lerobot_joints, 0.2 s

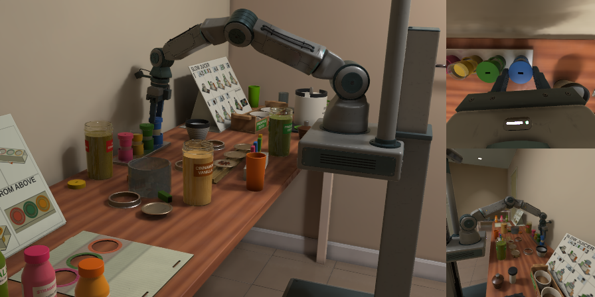R joints -16 62 -35 63 37 58 -23, 750 -7 111, 12 1 -99, 5 -100 0, 51. Torso joints 556. Base. Camera -125 1772 569, 31 -91 -28, -94 -33 3
{"j1.pos": -15.8, "j2.pos": 62.0, "j3.pos": -34.5, "j4.pos": 62.8, "j5.pos": 36.7, "j6.pos": 57.8, "j7.pos": -22.8, "grip.pos": 46, "t1.pos": 555.7, "forward.pos": 0.0, "left.pos": 0.0, "turn_left.pos": 0.0}

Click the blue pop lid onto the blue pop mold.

{"j1.pos": -15.7, "j2.pos": 61.9, "j3.pos": -34.6, "j4.pos": 62.6, "j5.pos": 36.5, "j6.pos": 58.2, "j7.pos": -22.7, "grip.pos": 37, "t1.pos": 556.1, "forward.pos": -0.3, "left.pos": 0.0, "turn_left.pos": 0.0}
